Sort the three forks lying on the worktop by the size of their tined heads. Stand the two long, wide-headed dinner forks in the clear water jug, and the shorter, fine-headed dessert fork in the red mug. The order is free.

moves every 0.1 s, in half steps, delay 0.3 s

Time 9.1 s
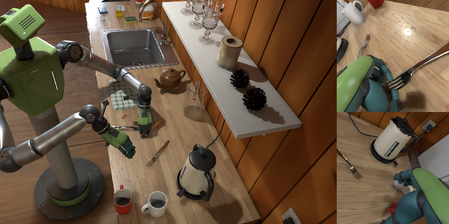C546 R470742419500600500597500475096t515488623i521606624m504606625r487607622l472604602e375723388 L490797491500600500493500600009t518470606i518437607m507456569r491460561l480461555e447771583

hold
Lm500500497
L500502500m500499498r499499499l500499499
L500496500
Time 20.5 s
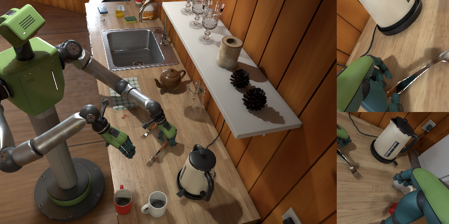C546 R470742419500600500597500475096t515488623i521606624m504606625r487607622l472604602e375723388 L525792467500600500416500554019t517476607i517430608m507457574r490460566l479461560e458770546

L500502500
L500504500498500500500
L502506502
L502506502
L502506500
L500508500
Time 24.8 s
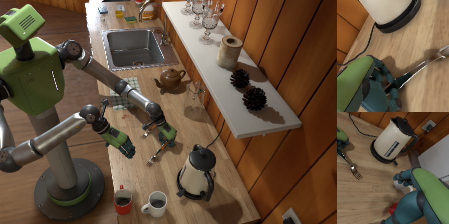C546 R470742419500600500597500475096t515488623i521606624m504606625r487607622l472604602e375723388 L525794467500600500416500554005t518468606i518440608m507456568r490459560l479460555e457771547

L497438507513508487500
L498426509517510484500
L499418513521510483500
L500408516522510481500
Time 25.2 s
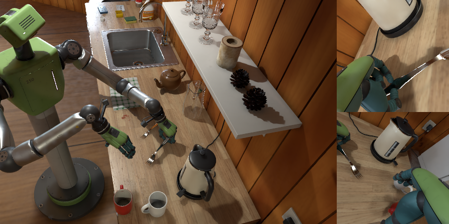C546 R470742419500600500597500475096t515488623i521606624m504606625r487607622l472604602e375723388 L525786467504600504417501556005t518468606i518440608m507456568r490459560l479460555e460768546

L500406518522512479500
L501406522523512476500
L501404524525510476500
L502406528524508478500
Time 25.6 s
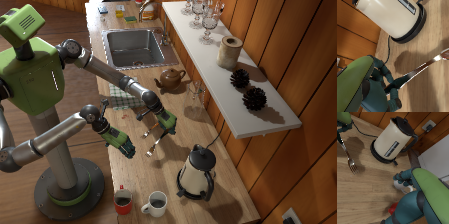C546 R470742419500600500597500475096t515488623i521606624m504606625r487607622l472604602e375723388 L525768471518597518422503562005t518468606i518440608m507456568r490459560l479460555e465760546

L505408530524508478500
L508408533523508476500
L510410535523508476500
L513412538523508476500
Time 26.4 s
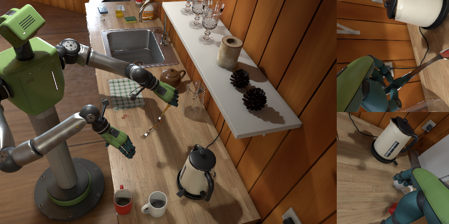C546 R470742419500600500597500475096t515488623i521606624m504606625r487607622l472604602e375723388 L528726485553572545433504574005t518468606i518440608m507456568r490459560l479460555e475740549

L533426554523506474500
L538434557523506474500
L543442562520504473500
L550452567520504473500
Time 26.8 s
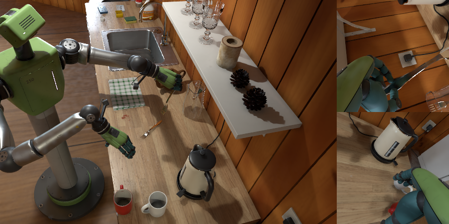C546 R470742419500600500597500475096t515488623i521606624m504606625r487607622l472604602e375723388 L534708496568551553437503578005t518468606i518440608m507456568r490459560l479460555e477730557

L557462569522504472500
L565476569517504478500
L569488568513504485500
L563502560506502492500
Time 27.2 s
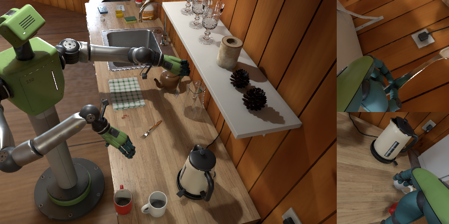C546 R470742419500600500597500475096t515488623i521606624m504606625r487607622l472604602e375723388 L543694509577528557440501580005t518468606i518440608m507456568r490459560l479460555e475725568

L554512547
L543516535
L533516527
L520512516
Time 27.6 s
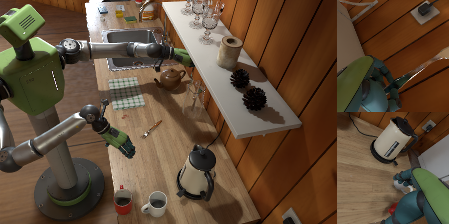C546 R470742419500600500597500475096t515488623i521606624m504606625r487607622l472604602e375723388 L557690524581512558442500581005t518468606i518440608m507456568r490459560l479460555e472725580

L512508509
L507504503
hold
hold
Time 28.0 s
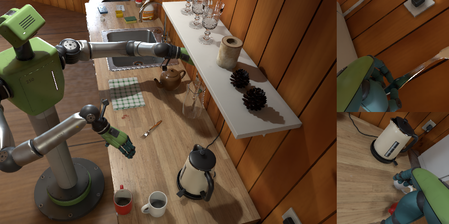C546 R470742419500600500597500475096t515488623i521606624m504606625r487607622l472604602e375723388 L564694531581512558442500581005t518468606i518440608m507456568r490459560l479460555e471726583

hold
L500506500502500498500
L502514502503500495500
L505520503503500495500
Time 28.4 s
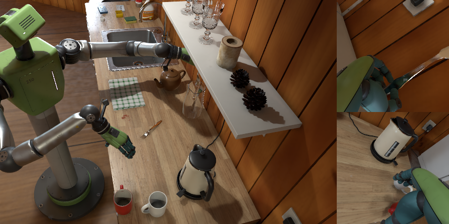C546 R470742419500600500597500475096t515488623i521606624m504606625r487607622l472604602e375723388 L565694531581512558442500581005t518468606i518440608m507456568r490459560l479460555e470726583

L505526505e493502516
L505536505
L507548505498500502500
L507564503497502507500
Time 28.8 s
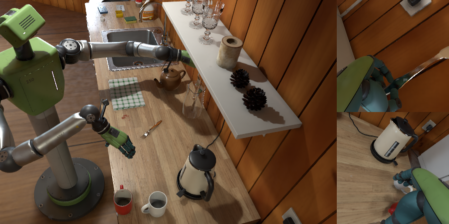C546 R470742419500600500597500475096t515488623i521606624m504606625r487607622l472604602e375723388 L566697531581509558442500582005t518468606i518440608m507456568r490459560l479460555e470727585

L507574505494500510500
L505578505494500510500
L502578502494500508500
L500578500494500508500
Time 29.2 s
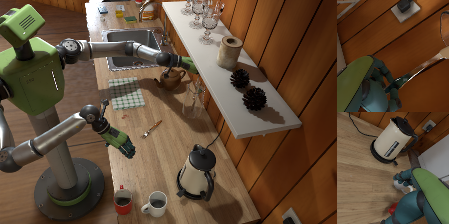C546 R470742419500600500597500475096t515488623i521606624m504606625r487607622l472604602e375723388 L567709532581512557442500582005t518468606i518440608m507456568r490459560l479460555e468729588

L498576498495500507500
L496566499497500505500
L495556497497500505500
L497540497
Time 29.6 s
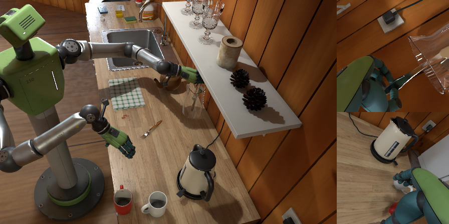C546 R470742419500600500597500475096t515488623i521606624m504606625r487607622l472604602e375723388 L568727533580520556442500582005t518468606i518440608m507456568r490459560l479460555e466733590

L497532497
L496524499
L496516499
L498508498
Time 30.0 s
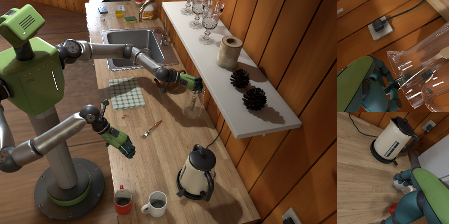C546 R470742419500600500597500475096t515488623i521606624m504606625r487607622l472604602e375723388 L567738532580522556442500582005t518468606i518440608m507456568r490459560l479460555e464736591

hold
hold
hold
Lt500499499i500502499
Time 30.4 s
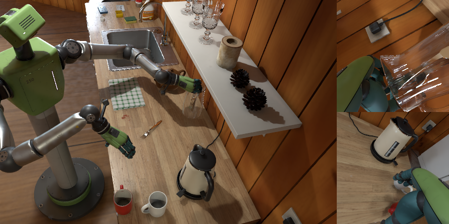C546 R470742419500600500597500475096t515488623i521606624m504606625r487607622l472604602e375723388 L566741532580522556442500582005t518468606i518440608m507456568r490459560l479460555e464738591

Lt501500500i500501500
Lt500501500i500499500
Lt500502500i500498500
Lt500503500i500497500
Lt499503500i499496500
Lt499503500i499495500m500500503r500500502l500500502
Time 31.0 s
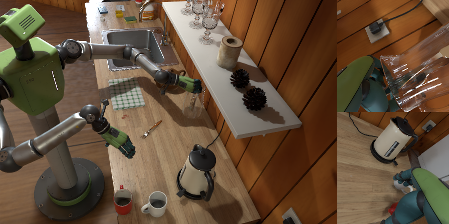C546 R470742419500600500597500475096t515488623i521606624m504606625r487607622l472604602e375723388 L566741532580523556442500582006t518469607i518440608m507456568r490459560l479460555e464738591

Lm500500504l500501503
Lm500500505
Li500499500r500500502l501501503
hold
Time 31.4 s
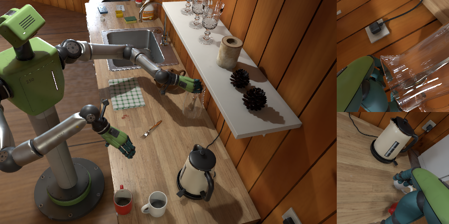C546 R470742419500600500597500475096t515488623i521606624m504606625r487607622l472604602e375723388 L566741532580523556442500582012t517473607i517435608m507457570r490459561l478460556e464738591

Lr500500502
Lr500500502
hold
Lr500501501
R493498495 L500496500t500503500i500497500
R481494490 L498490498e502490502
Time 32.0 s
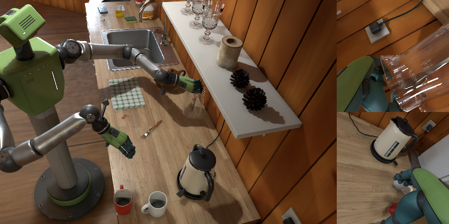C546 R470742419500600500597500475096t515488623i521606624m504606625r487607622l472604602e375723388 L566741532580523556442500582014t517473607i517433608m507457574r491459565l479461559e464738591

R465492481500502500500 L490480494498500502500
R449490473500504500500 L481472488495498505500
R433488466500506500500 L471476480492496508500
R421488459500506500500 L461484474487496513500
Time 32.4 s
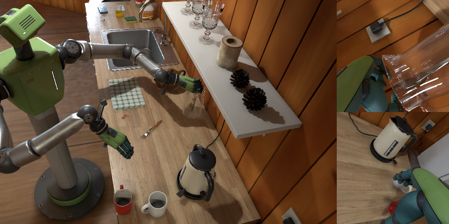C546 R467742418500600500597500475096t515488623i521606624m504606625r487607622l472604602e373723387 L566739531579523556442500582017t517476607i517430608m507457574r491460566l479461559e464737591

R414486454500508500500 L450494470482494520500
R409486453500508502500 L443506468479492525500
R409486453500508502500e411492471 L441518466477492526500
R412488454500508502500 L443526468477492526500
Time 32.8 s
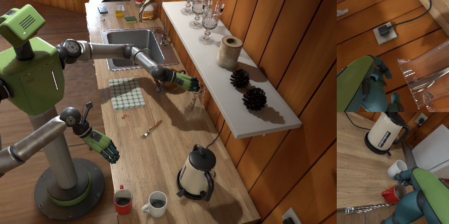C546 R452739409500600499596499471096t515488623i521606624m504606625r487607622l472604602e361724380 L559735527576534556440502580018t517476607i517430608m507457574r491460566l479461559e465736590

R412486454500508500500 L443534468477492526500
R412488454500508502500 L446538471475492526500
R416490456500508502500 L449544473475492526500
R428492461500508500500 L451546474477492526500
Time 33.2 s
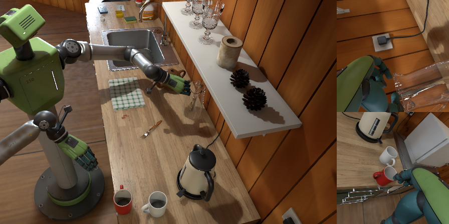C546 R433736399500600500593500464096t515488623i521606624m504606625r487607622l472604602e342723373 L546741519564556552435504576018t517476607i517430608m507457574r491460566l479461559e466737587

R444494470 L454550478477492526500e495514497
R456494477500504502500 L456554479475492526500e493514504
R468496485 L459554481477492526500
R479500488 L461558482477494526500
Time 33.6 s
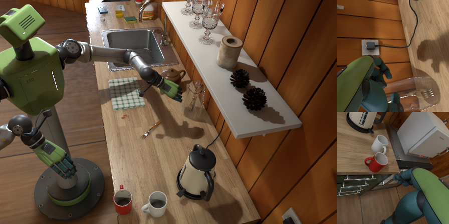C546 R416734390501600499591499459096t515488623i521606624m504606625r487607622l472604602e323723371 L534751512549576542430505572018t517476607i517430608m507457574r491460566l479461559e466742585

R488502492 L463560484475494526500
L464564488475492526500
L469568489475494526500
L472570492475494526500
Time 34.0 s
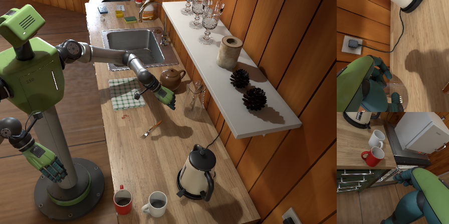C546 R409733386500600500591500458096t515488623i521606624m504606625r487607622l472604602e314722372 L524764508531590529426504567018t517476607i517430608m507457574r491460566l479461559e464745586

L476568495477494524500
L485560497480494519500
L491550498485496516500
L494542499489498513500
